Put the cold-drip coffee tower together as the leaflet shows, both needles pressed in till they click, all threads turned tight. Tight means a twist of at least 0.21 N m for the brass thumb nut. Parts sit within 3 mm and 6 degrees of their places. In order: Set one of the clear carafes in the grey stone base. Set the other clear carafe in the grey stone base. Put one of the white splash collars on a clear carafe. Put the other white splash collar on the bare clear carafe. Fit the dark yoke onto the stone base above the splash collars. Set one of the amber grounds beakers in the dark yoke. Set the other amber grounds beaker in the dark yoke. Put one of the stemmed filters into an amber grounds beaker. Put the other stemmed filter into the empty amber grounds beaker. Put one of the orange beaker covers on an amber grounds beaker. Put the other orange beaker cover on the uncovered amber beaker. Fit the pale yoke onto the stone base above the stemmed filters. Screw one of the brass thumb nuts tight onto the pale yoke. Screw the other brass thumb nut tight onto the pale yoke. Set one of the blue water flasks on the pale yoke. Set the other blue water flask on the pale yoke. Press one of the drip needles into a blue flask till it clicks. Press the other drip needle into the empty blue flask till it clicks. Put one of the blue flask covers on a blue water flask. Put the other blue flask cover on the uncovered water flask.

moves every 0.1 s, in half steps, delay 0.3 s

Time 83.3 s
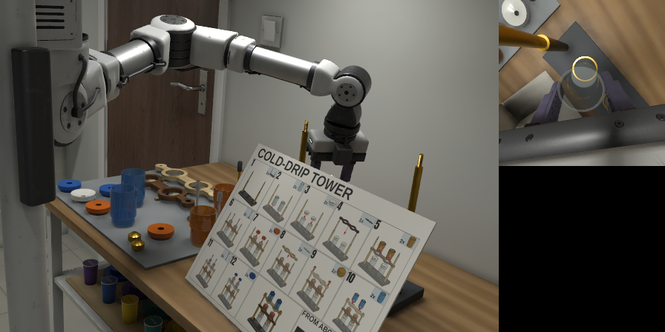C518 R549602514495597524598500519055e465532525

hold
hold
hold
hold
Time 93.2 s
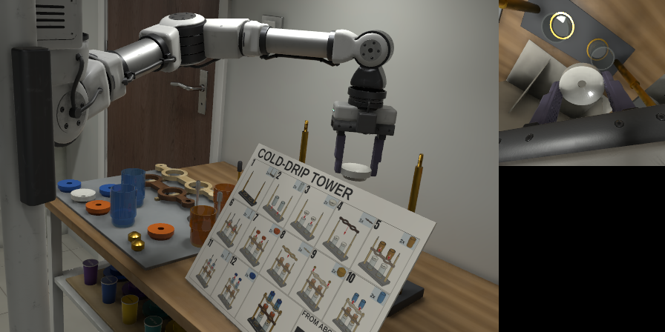C518 R560584494499600500600501495057e473529520

R510574497
R504552501
R500524502
hold
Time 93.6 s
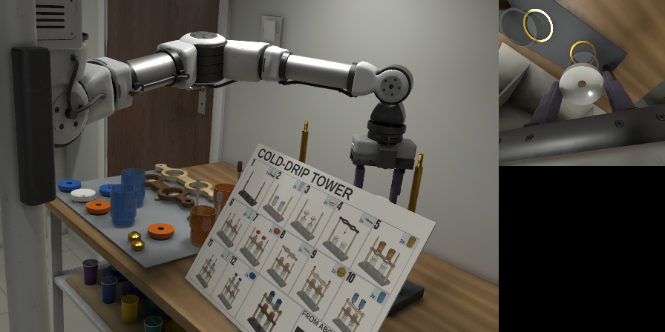C518 R568600491500600500600500494057e481537516

hold
hold
R500508502
R498514502
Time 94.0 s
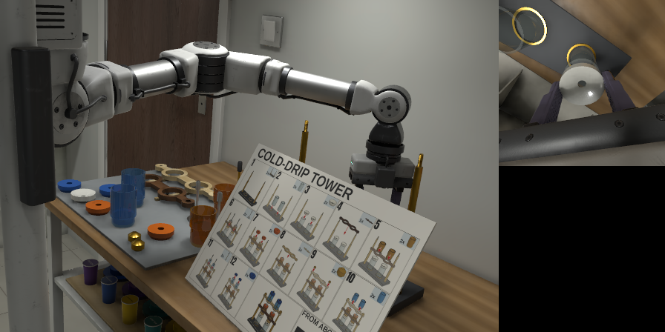C518 R569607491500600500600500494057e481541517

R498518502
R498518500
R500518500
R500514500
R500508500
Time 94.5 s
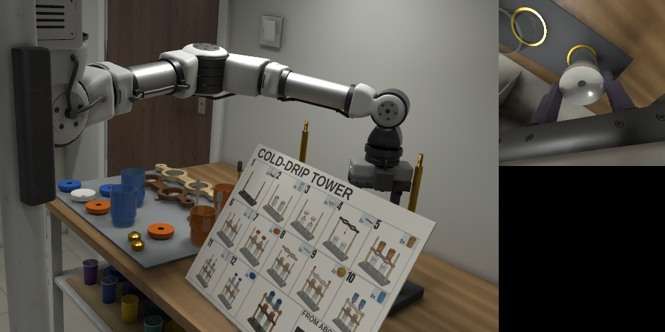C518 R569609491500600500600500494057e481542517

hold
hold
R500502500500500500518
hold
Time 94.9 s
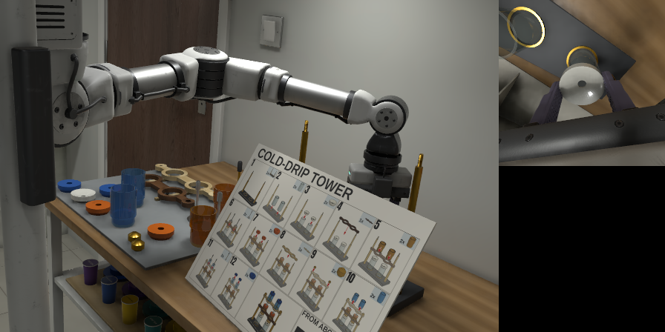C518 R569612491500600500600500494057e481543517

hold
hold
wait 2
R500490500
R500474500
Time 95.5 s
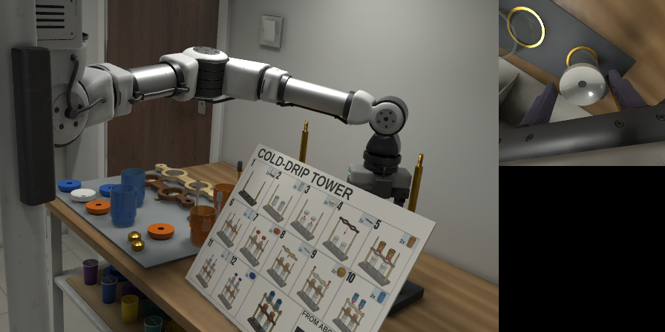C518 R569612491500600500600500494075e481543517

R500448500500498500500
R498420502500494500500
R493400507500490500500
R488392512500486500500
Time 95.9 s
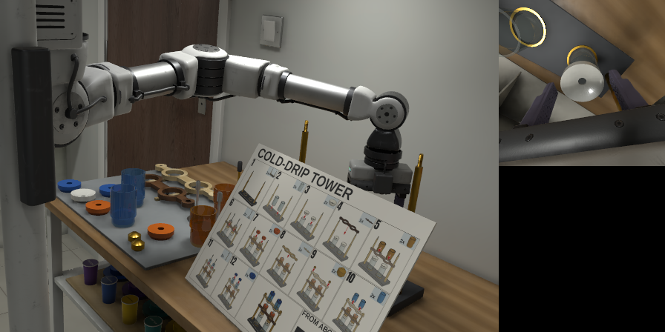C518 R569609491500600500600500494075e481542517

R479392521500484502500
R469398532500478502500
R457416548500474500500
R442440564500470500500
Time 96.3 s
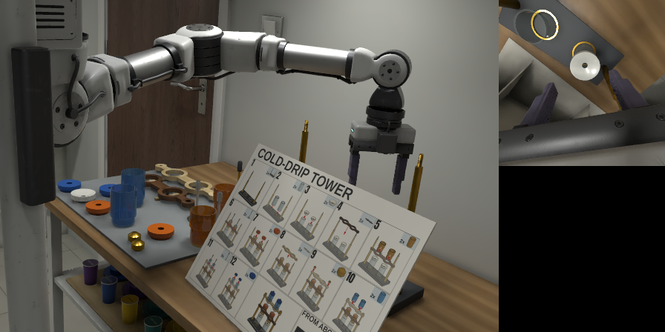C518 R567588493501600500600499502075e479533517

R430468575500468500500
R426496580500468500500
R423516582500472502500
R423526582500474502500
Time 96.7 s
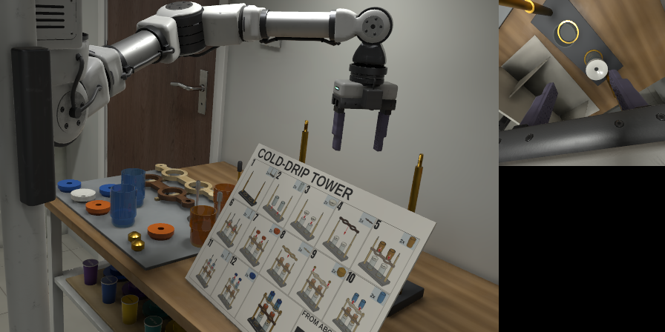C518 R557572504500600500598500522075e469523520

R420530579500474502500
R418532575500472500500
R417532573500472500500
R413532570500472500500
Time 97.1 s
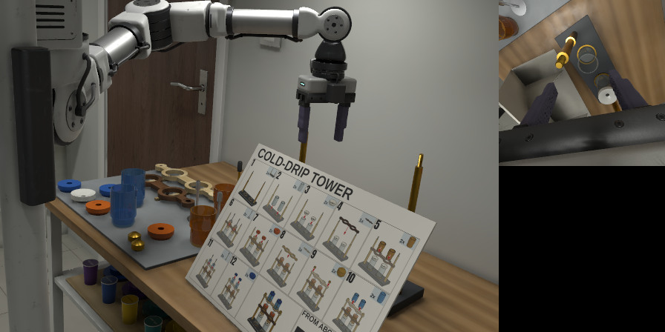C518 R542576521500600500591500541075e453523527

R412532566500472502500
R408530563500472500500
R406530561500472500500
R404532559500472500500
